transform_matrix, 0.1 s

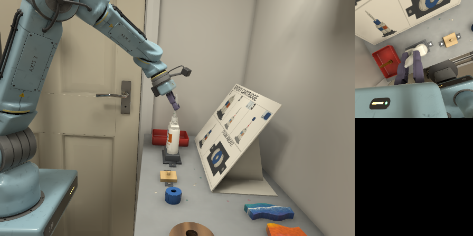R 521 161 1042, 54 -14 -83, -25 -97 0, 10. Camera 434 -650 1222, 11 96 -26, 99 -9 9
matrix: 0.805 -0.247 0.540 0.521 -0.204 -0.969 -0.139 0.161 0.558 0.002 -0.830 1.042; gripper: 0.010

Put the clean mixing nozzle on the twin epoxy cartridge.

matrix: 0.804 -0.247 0.540 0.522 -0.204 -0.969 -0.139 0.161 0.558 0.002 -0.830 1.042; gripper: 0.032
